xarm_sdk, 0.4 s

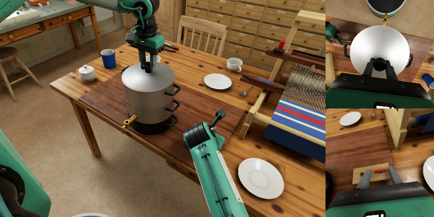R 656 -184 57, 71 7 -70, 9 -100 -1, 54. L 602 92 277, 0 0 -100, -11 99 0, 33. Base. Camera 161 -357 661, 55 48 -68, 65 -76 0
right.set_servo_cartesian([655.9, -184.4, 56.8, -179.4, -45.4, 4.8])
right.set_gripper_position(418)
left.set_servo_cartesian([601.8, 92.4, 277.0, 179.8, -0.1, -173.8])
left.set_gripper_position(258)
base.move(0.0, 0.0, 0.0)

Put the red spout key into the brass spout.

right.set_servo_cartesian([657.1, -184.4, 54.6, -179.6, -45.3, 4.9])
right.set_gripper_position(4)
left.set_servo_cartesian([601.4, 92.8, 266.2, 179.6, -0.5, -173.8])
left.set_gripper_position(0)
